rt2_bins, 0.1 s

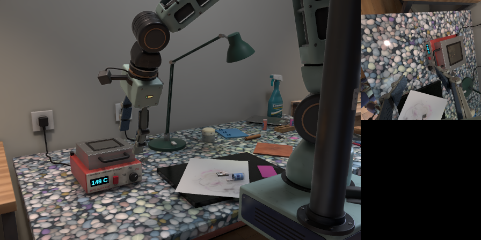R 361 296 959, 45 -1 -89, 89 1 45, 80. Base. Camera -356 594 1176, 83 -51 -22, -53 -85 0

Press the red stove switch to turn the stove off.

1 128 128 128 128 128 128 108 128 128 128
